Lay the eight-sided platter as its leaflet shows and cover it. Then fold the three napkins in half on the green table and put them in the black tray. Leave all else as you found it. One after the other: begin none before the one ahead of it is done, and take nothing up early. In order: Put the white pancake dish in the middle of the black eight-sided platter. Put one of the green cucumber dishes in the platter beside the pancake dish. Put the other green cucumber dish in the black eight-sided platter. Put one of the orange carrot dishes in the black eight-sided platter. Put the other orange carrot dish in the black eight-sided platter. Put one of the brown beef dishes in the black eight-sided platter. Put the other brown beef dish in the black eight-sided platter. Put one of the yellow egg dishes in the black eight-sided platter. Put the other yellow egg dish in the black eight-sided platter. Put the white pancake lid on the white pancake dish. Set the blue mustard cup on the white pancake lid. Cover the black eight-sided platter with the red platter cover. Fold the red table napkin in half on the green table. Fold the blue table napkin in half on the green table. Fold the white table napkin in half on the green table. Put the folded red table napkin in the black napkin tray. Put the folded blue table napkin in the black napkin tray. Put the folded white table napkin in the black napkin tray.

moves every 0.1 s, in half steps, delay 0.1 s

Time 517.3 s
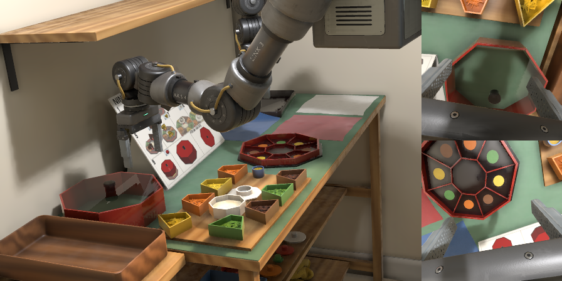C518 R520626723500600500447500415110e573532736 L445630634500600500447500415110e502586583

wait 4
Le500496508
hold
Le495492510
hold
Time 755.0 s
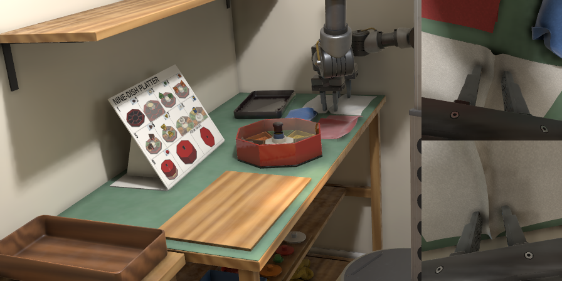C518 R608668870505599511410500543030e673607827 L589668829505599511410500543030e583604747

hold
R502506501
hold
R500506500500500500494 L499506497500500500494
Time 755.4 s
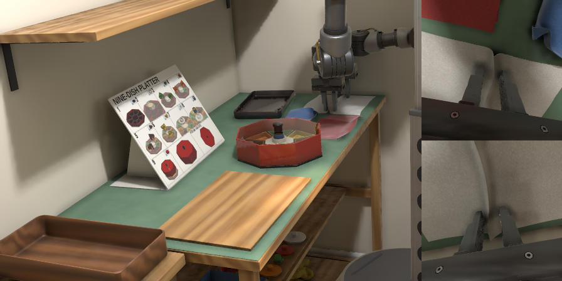C518 R608668870505599511410500543023e673607827 L589668830505599511410500543023e583604747

hold
hold
L498506499498500499500
R499504502500500500491 L498506499498500499491
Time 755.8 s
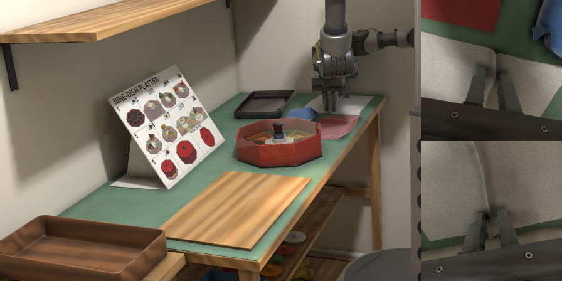C518 R608668870505599511410500543018e673607827 L589668829505599512410500543018e582605747

R501504503500500500491 L498506499498500499491
R502506501500500500495 L501506498500500500495
hold
hold
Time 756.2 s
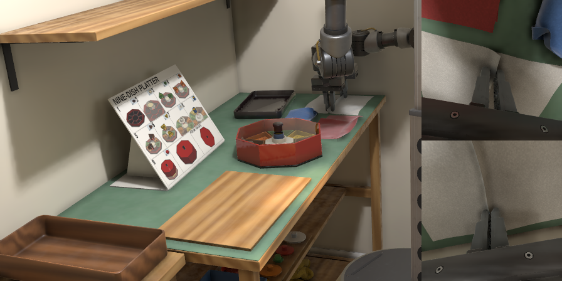C518 R608668870505599511410500543002e673607827 L589668830505599512410500543008e583604747

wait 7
R500500500 L499502497
R500496500 L499498497499500502500
R499486502502500501500 L498488499
R500474500502500504500 L498476499501500503500
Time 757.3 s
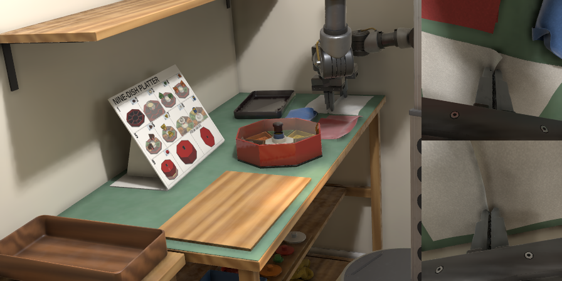C518 R608668870505599511410500543002e673607827 L589668829505599511410500543002e583605746

R501466498501500506500 L499466497502500504500
R499464497501500506500 L499464497503500507500
R496464499504500505500 L496462499503500507500
R492462505506500506500 L492462502503500507500
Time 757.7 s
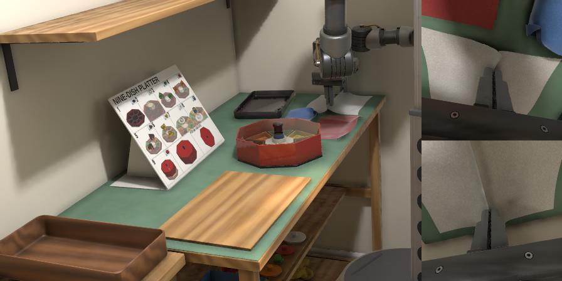C518 R608662869502599512410496543002e675607826 L589662829502599512410496543002e582605745

R487460506505500508500 L485462505502500508500
R481460507503498509500 L481460507503500509500
R476458511505498510500 L477458509505500510500
R472458513506500513500 L473458511506498513500
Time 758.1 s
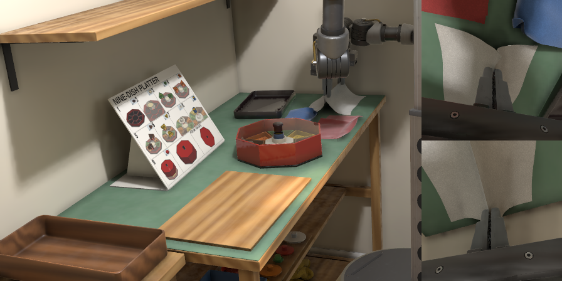C518 R605654870496599515410490542002e676607826 L586654830496599515410490543002e579605745

R470456514506500513500 L471458512506498513500
R470458514507500512500 L470458514506500513500
R471462515507498512500 L470460514505500510500
R469466515505498510500 L467466514505500510500
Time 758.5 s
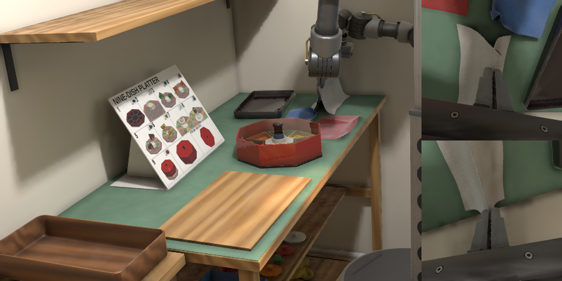C518 R599645873488597519411481541002e674607827 L580645832487597519411480541002e573604747

R463474516505500508500 L463476516503498509500
R458482520504500505500 L459484519503500507500
R457492522502500504500 L455490521502500504500
R455496521 L455496521501500503500
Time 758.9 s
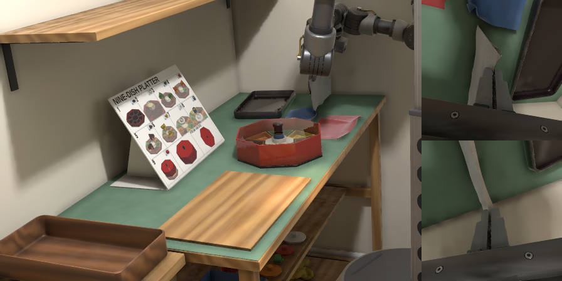C518 R592639876482596522412474540002e669606829 L573640836481596522412474540002e568603750

R458496520501500503500 L458496520501500503500
R465496518502500504500 L463496516501500503500
R475498512 L473498511
R484498506 L484500506
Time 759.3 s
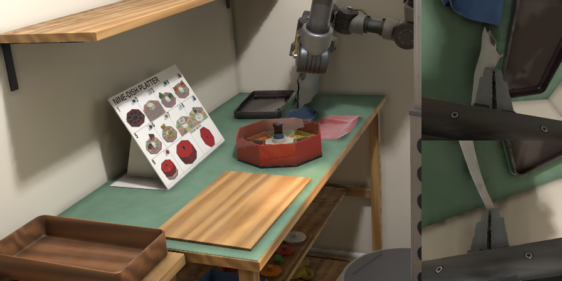C518 R584639880480595523413472540002e661605832 L565639840480595522413472540002e566601753

R492498505 L492498505
L497498501
R500500500
hold
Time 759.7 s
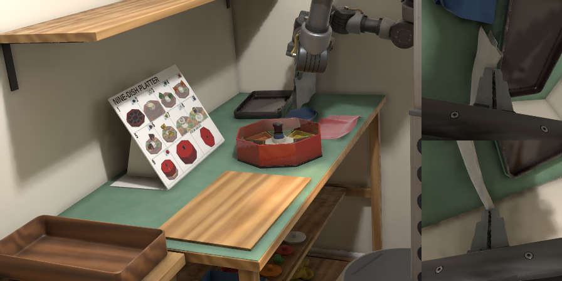C518 R581638882479595523413471540002e660604833 L562639841479595522413472540002e565601753

hold
hold
hold
hold
